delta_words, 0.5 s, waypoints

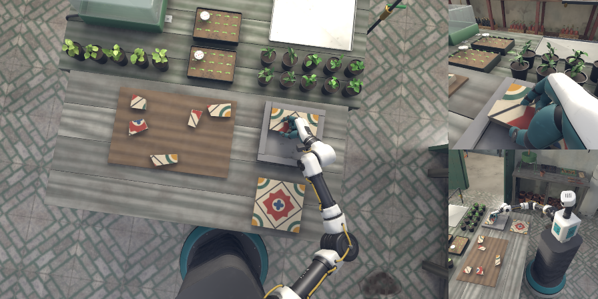R 245 1165 218, -60 79 15, 11 -11 99, 22, tips 15 21 124, 14 71 125, 6 45 63, -10 43 56, -22 42 51. Base. Camera 2042, 0 99 10, 100 0 0

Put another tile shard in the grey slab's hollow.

R down 3 near 2 tipaway 8 tipright 1 open 4t500496500i500503500m500499500r500499500l500500500 B500500500
